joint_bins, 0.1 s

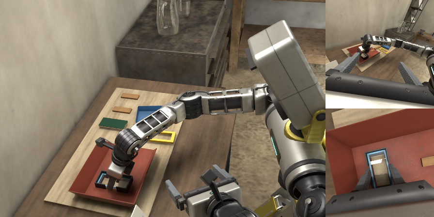R joints 82 8 -75 62 -123 89 65, 611 -50 35, 36 -9 -93, -24 -97 0, 50. L joints 46 51 11 125 -67 84 -4, 349 187 316, 38 -87 -31, -92 -39 -3, 110. Torso joints 334. Base. Camera 367 736 960, 6 -78 -62, -100 -3 -6

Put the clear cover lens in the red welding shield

128 128 128 128 128 128 128 150 128 128 128 128 128 128 128 255 128 128 128 128
